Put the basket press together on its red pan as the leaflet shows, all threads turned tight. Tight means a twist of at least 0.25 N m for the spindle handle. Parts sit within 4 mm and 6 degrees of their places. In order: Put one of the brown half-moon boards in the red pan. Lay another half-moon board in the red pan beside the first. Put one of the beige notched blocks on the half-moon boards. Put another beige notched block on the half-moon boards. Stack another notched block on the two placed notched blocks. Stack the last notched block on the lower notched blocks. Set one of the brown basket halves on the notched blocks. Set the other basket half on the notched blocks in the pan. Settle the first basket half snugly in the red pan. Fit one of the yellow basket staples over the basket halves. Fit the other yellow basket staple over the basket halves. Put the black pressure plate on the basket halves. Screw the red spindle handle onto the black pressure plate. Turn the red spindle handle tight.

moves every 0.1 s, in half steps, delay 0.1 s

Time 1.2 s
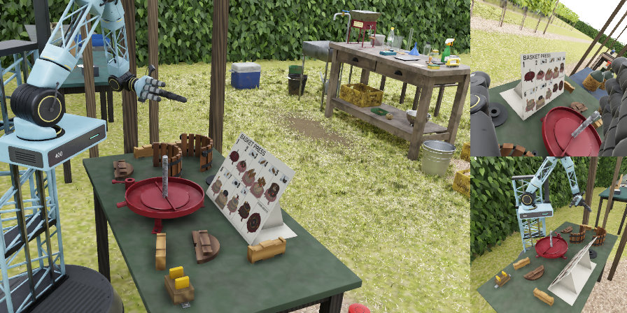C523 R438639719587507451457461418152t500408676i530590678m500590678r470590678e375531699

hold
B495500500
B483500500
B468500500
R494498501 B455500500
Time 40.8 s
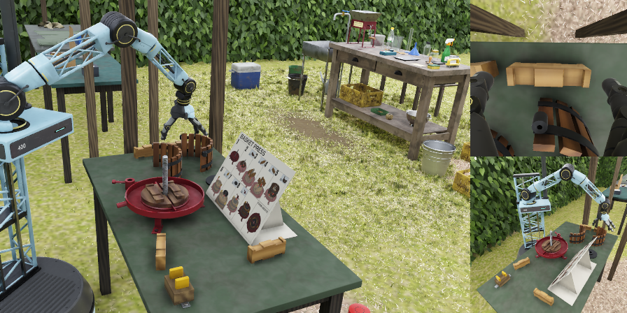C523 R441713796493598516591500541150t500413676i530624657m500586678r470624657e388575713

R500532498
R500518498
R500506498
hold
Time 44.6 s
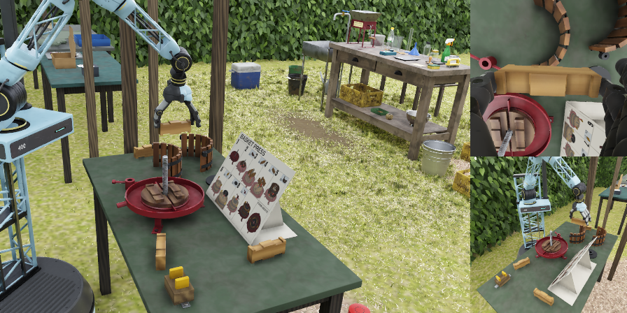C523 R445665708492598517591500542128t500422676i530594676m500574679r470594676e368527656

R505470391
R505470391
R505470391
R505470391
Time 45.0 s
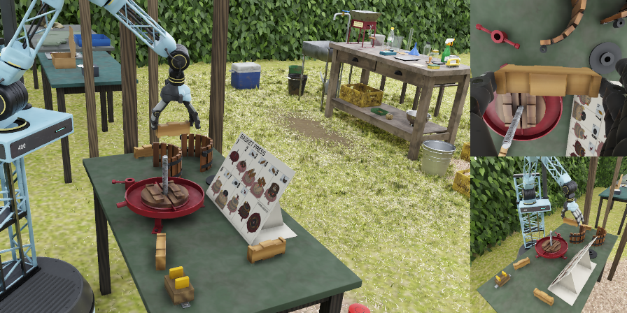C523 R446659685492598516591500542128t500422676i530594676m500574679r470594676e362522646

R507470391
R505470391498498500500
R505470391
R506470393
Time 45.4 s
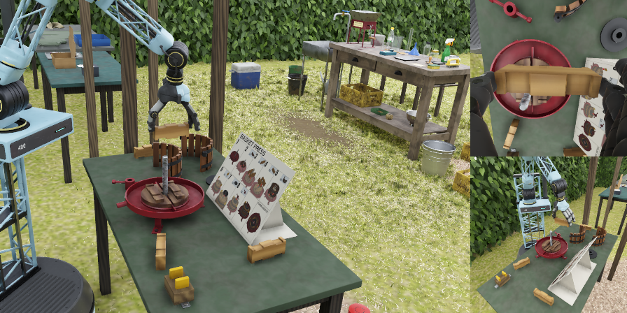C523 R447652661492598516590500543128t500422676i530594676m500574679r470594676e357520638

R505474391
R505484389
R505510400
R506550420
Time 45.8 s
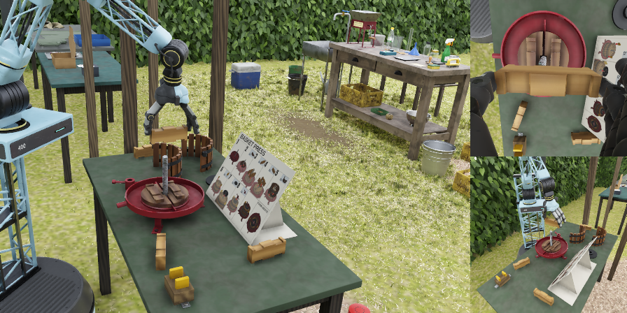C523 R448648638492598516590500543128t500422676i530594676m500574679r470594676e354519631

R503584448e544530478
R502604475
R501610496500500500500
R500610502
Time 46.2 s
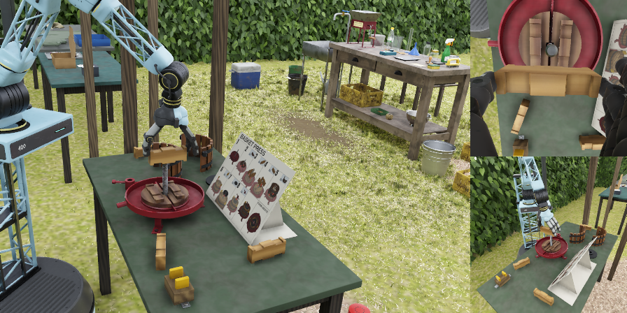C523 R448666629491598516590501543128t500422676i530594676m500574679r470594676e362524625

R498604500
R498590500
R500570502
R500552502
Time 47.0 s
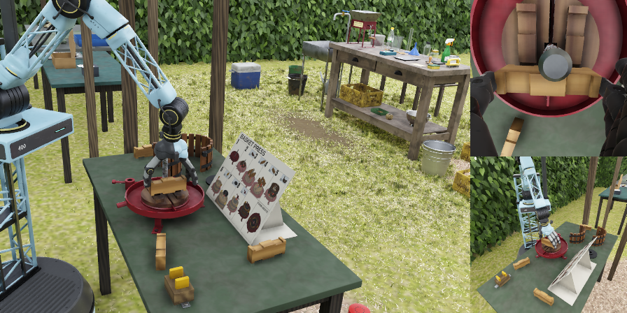C523 R448693629491598516590501543128t500422676i530594676m500574679r470594676e378537620

hold
R500506500
R502514501501500498500
R502524501
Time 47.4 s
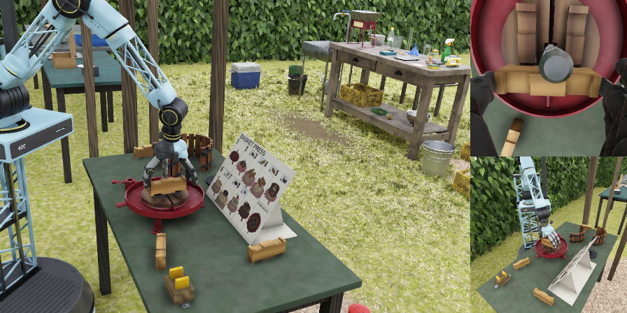C523 R448694629492598516590501543128t500422676i530594676m500574679r470594676e378537620

R500526500
R500522500
R500512500
R500504500
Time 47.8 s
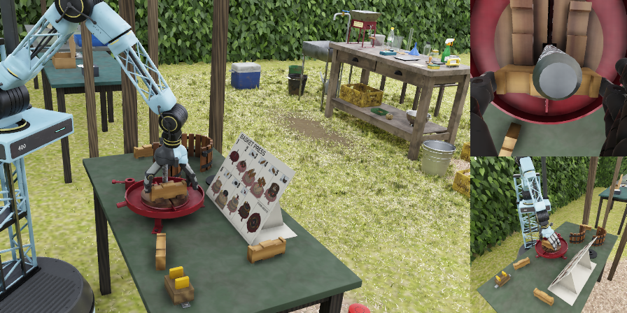C523 R449700629492598516590500543128t500422676i530594676m500574679r470594676e381540619

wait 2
Rt500522503m500467502
Rt500507502m500489502
Rt500499500m500501500
hold
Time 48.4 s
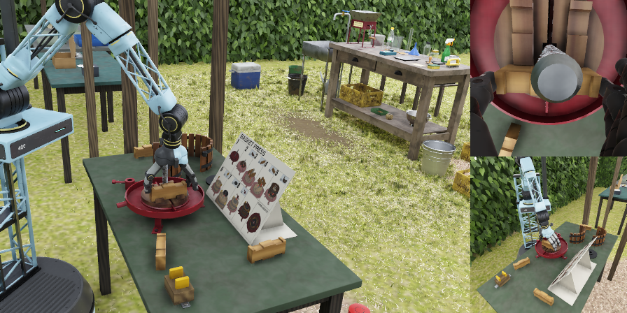C523 R449700629492598516590500543130t500422676i530594676m500574679r470594676e381541619

hold
Rt500500501m500500501
Rt500498501m500502501
Rt500492500i500510495m500508500r500510495
Ri500517491m500508499r500520489
Rt500495499i500517491r500520489
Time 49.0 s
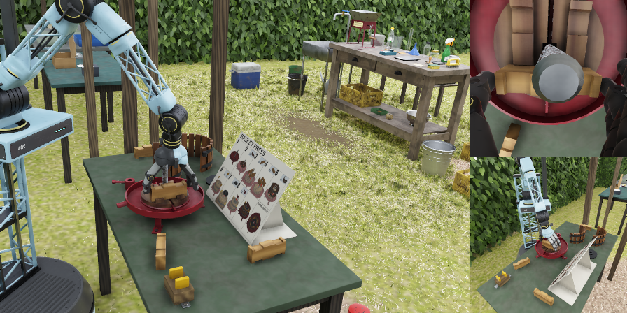C523 R449700629492598516590500543143t500415677i530599674m500582679r470599674e381541619

Ri500516489r500518488
Ri500514490r500512491
R500498500i500511491r500508493
R500488500498504500500i500507494r500505496
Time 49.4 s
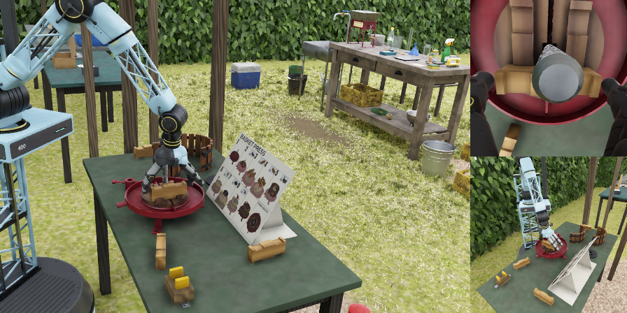C523 R449700629493598516590500543149t500413676i530620661m500585678r470621660e381541619

R500474500494510501500
R502456500490518501500i500505496r500504496
R506444499488526501500i500505496r500503497
R513442495488530501500r500503497
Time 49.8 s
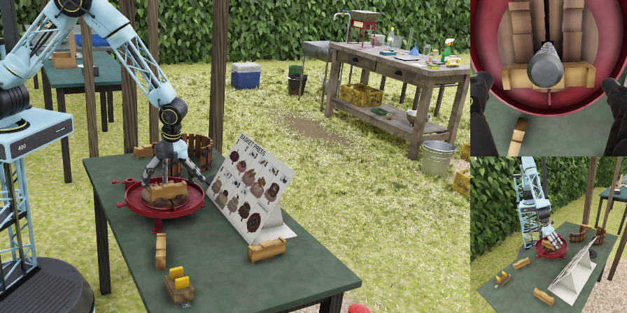C523 R449693629494599512594502534149t500413676i530621660m500585678r470623659e379537623

R522450488485534500500
R527464483487536499500r500504496
R532474479489536497500
R534486473488536495500
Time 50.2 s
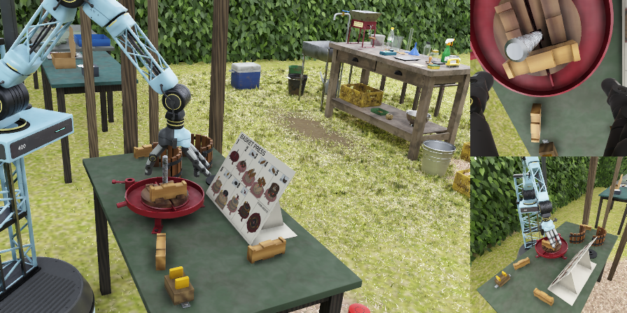C523 R454683626496600505600503509149t500413676i530624657m500585678r470622659e375532632

R536496470490536492500
R535502468491536490500
R534506462495536487500
R532510463496534485500
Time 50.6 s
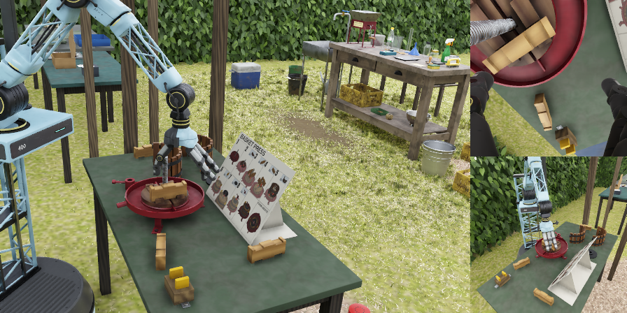C523 R462682619503600498598497482149t500413676i530625657m500585678r470622659e377533636

R527510462498534484500
R522510463500534484500
R513510462502534483500
R507512463503534481500
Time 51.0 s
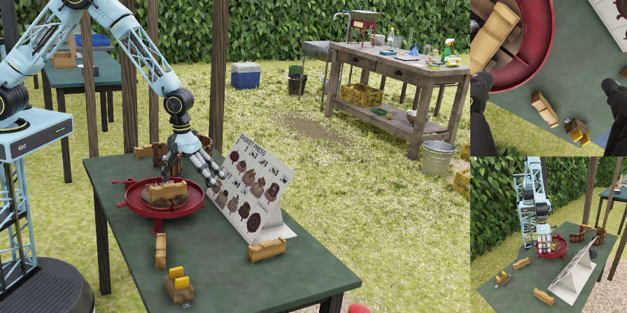C523 R467684611513599496589486457149t500413676i530625657m500585678r470622659e378534637

R501512465505534480500
R493510465507532480500
R487510466509530479500
R481510466511530479500
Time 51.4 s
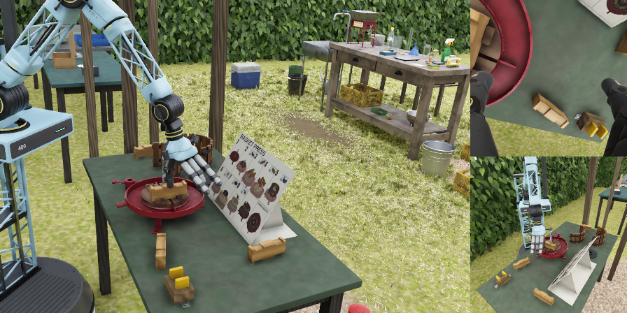C523 R467687603526596495573477436149t500413676i530625657m500585678r470622659e377533633

R479510468511528479500
R481508474512522481500
R482508480511516485500
R483508482509514487500
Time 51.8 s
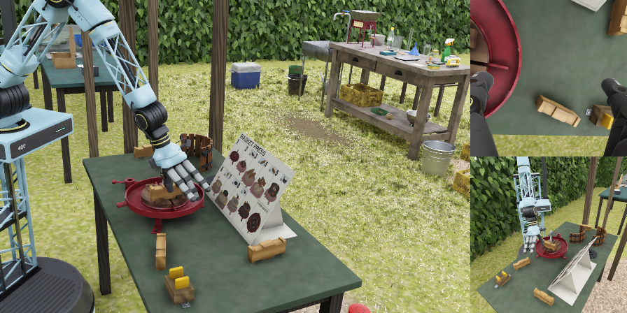C523 R463689597539592496556473422149t500413676i530625657m500585678r470622659e371532620

R483506484510512489500
R483506484510512489500
R485506483510510489500
R485506483510510489500
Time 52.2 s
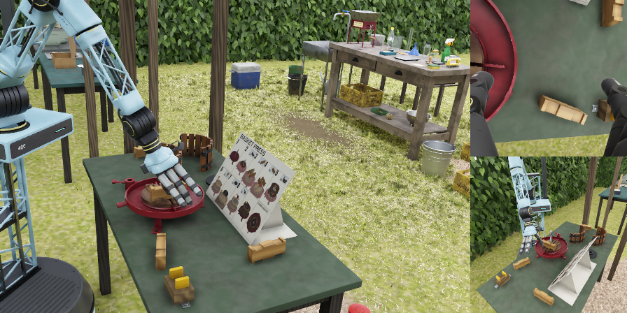C523 R460690593546589498546474415149t500413676i530625657m500585678r470622659e365532606

R485504483510510489500
R483506482510510489500
R485510481512510489500
R484508479512512489500e457530412
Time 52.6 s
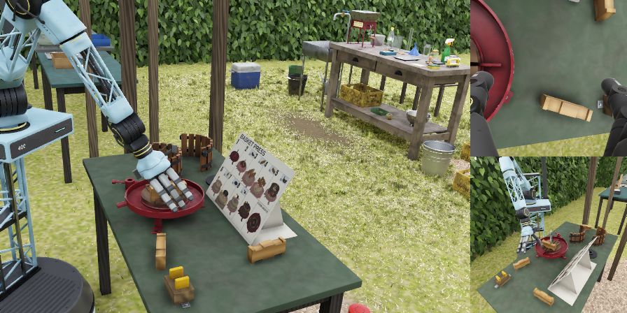C523 R457692590552585499537476410149t500413676i530625657m500585678r470622659e357535590

R484508477511512487500e456532418
R483510475513510486500e451540414
R482514470515510486500e443550405
R482514463516512483500e438556402
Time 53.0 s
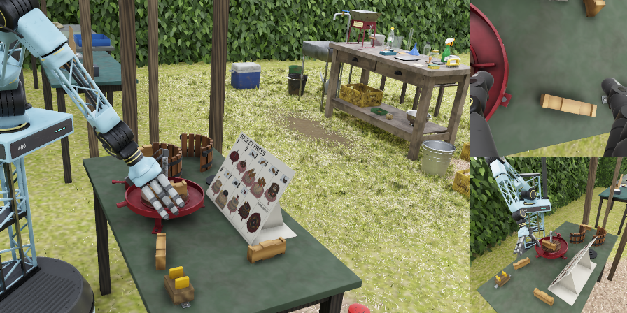C523 R453694585560580502528482406149t500413676i530625657m500585678r470622659e348542573

R482516455518514483500e430568398
R483522442520514482500e421582392
R484528430520512480500e412596392
R488534431518510483500
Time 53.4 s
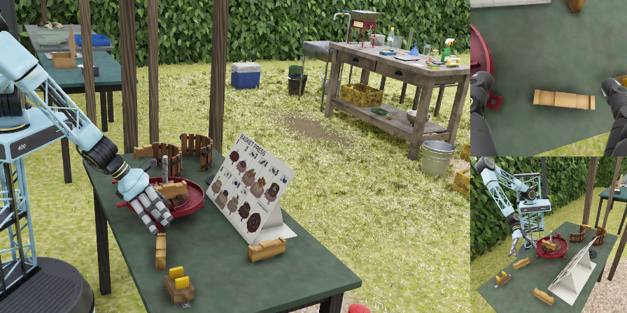C523 R450698574569572505516492402149t500413676i530625657m500585678r470622659e335555553

R494542437515508486500
R498548461510506491500
R499544482505502495500
R500526498
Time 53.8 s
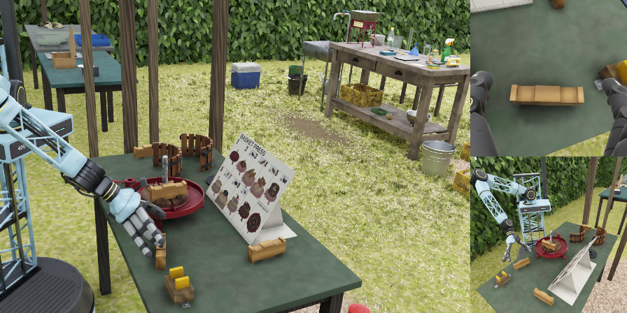C523 R449707564575565508511500401149t500413676i530625657m500585678r470622659e321575535

R500510500
R500500500500502500500
hold
R500502500
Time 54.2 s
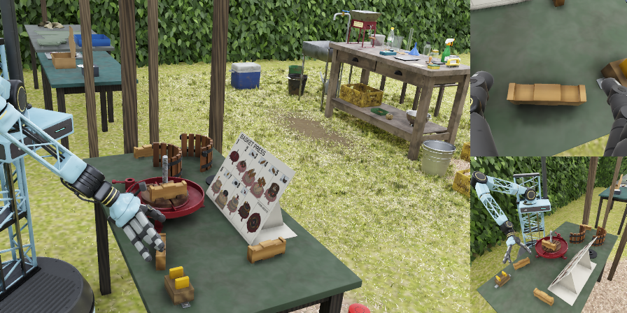C523 R449709564576565508511500401149t500413676i530625657m500585678r470622659e320580533

R500516500
R500530500500498500500
R498540500
R498542500
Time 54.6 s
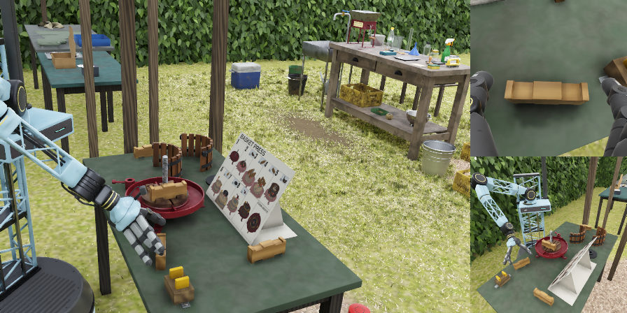C523 R449713564576565509511500401149t500413676i530625657m500585678r470622659e321583532

R499540502
R500536500
R500526500
R500514500
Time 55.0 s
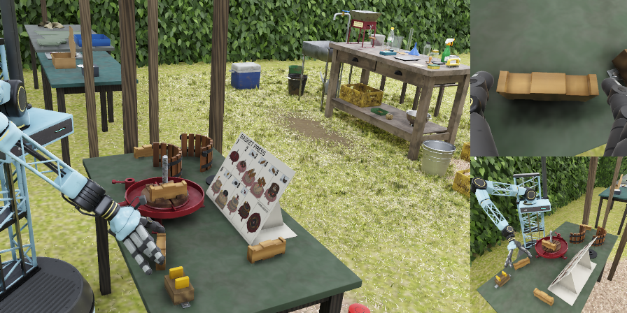C523 R449721564576565509512500401149t500413676i530625657m500585678r470622659e322591529

hold
hold
hold
Rt500504500m500497500r500503498
Rt500507500m500494500
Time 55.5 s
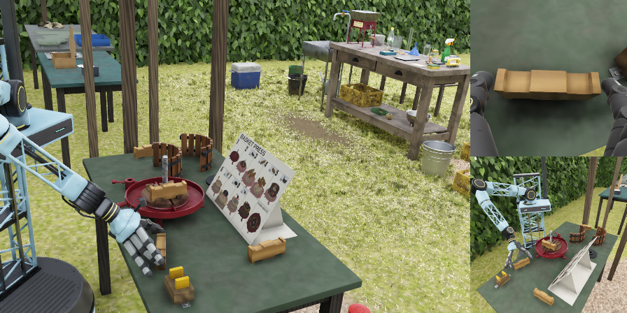C523 R449723564576565509511500401149t500413676i530625657m500585678r470622659e322593529

Rt500510500m500491500
Rt500510500m500490500
Rt500504502i500499501m500491502r500499501
Rt500512504i500496504m500477504r500493506
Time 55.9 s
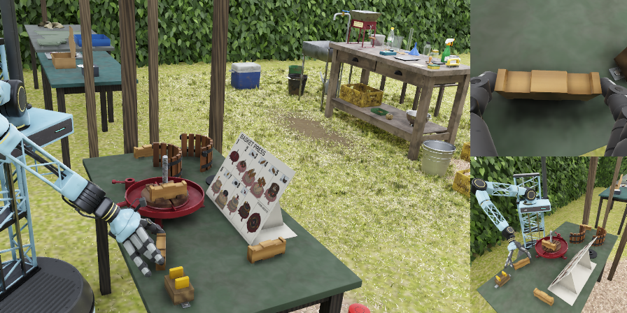C523 R449723564576565509511500401132t500422676i530625657m500577678r470624657e322593529

Rt500524504i500492506m500460503
Rt500528503i500492507m500458501r500492506
R500494500t500530502i500492506m500457499r500492506
R500480500i500492506m500456499r500492506
